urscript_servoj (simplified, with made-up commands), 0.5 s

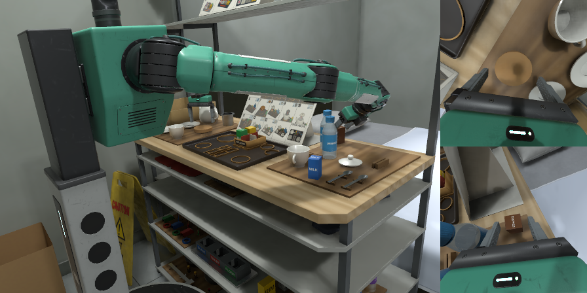R joints 77 30 -91 36 136 -67 94, 816 -267 74, 15 69 -71, 97 -22 -1, 62. L joints 74 59 -85 98 -99 83 -113, 589 362 71, 0 0 -100, -45 89 0, 110. Torso joints 688. Base. Camera -306 -942 427, 58 76 -30, 78 -63 -8
right: servoj([1.3494, 0.5168, -1.5872, 0.6216, 2.3732, -1.1773, 1.6403])
right: rq_move(110)
left: servoj([1.2999, 1.0215, -1.4815, 1.7105, -1.7347, 1.4420, -1.9770])
left: rq_move(0)
set_torso([0.688])
set_base([0.000, 0.000, 0.0000])

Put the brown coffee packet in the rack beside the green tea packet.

right: servoj([1.3486, 0.5163, -1.5866, 0.6202, 2.3730, -1.1786, 1.6403])
right: rq_move(255)
